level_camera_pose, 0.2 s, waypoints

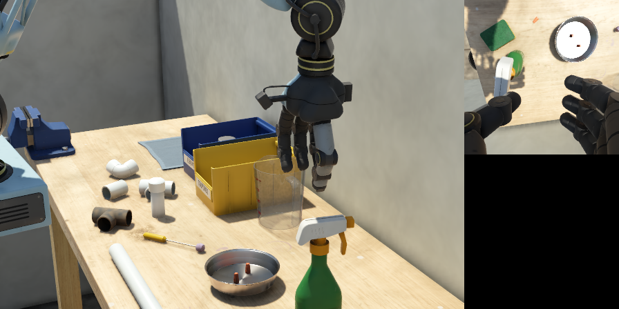R 127 486 1258, -2 100 8, -25 -9 96, 58, tips 0 -42 175, 30 40 178, 0 40 178, -30 40 178. Camera 776, -1 34 94, 100 2 0
R532622564498600508475491596058t500500500i500500500m500500500r500500500

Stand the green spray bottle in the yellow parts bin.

R534622553498600508486492599058t500499500i500500501m500501500
